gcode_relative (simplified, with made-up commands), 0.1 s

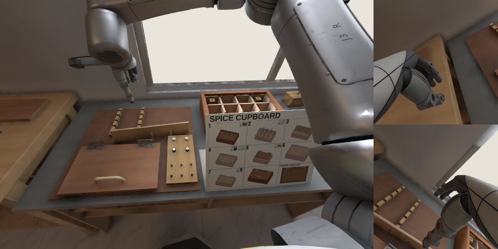R 624 81 294, 10 0 -99, 99 -1 10, 97, tips 9 -5 134, 26 108 136, 6 109 135, -11 43 71. L 567 531 222, 0 0 -100, -100 -8 0, 24, tips 15 -30 134, 26 -70 135, 6 -70 136, -11 -44 71. Base. Head -13 46. Camera 133 -15 586, 67 -16 -72, -23 -97 0

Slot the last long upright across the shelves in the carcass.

T1 G91 G1 X0.5 Y-2.2 Z-18.1 A0.0 B0.0 C0.0 S80.0
T1 M100 (thumb) 0.5 2.8 0.7
T1 M100 (index) -0.1 -3.3 0.7
T1 M100 (middle) 0.0 -2.9 0.0
T2 G91 G1 X0.0 Y0.0 Z0.0 A0.0 B0.0 C0.0 S24.2
